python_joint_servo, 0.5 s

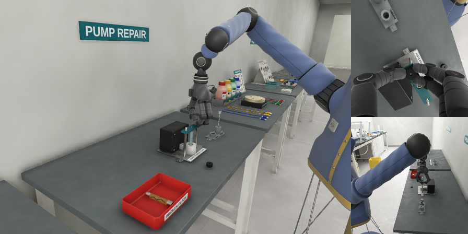R joints 132 26 -118 111 -69 31 51, 694 -88 946, 0 0 -100, -51 86 0, 12, tips 0 -18 157, 15 16 159, -15 16 160. Torso joints 465. Camera 715 891 1289, 7 -95 -31, -99 -9 4
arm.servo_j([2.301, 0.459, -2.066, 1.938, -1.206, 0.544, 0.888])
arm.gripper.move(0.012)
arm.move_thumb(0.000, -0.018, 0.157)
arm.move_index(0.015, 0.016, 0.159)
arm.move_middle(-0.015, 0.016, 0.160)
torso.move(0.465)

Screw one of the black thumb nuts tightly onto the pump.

arm.servo_j([2.246, 0.484, -1.983, 1.938, -1.289, 0.515, 1.852])
arm.gripper.move(0.000)
arm.move_thumb(0.000, 0.000, 0.146)
arm.move_index(0.015, 0.001, 0.151)
arm.move_middle(-0.015, 0.001, 0.151)
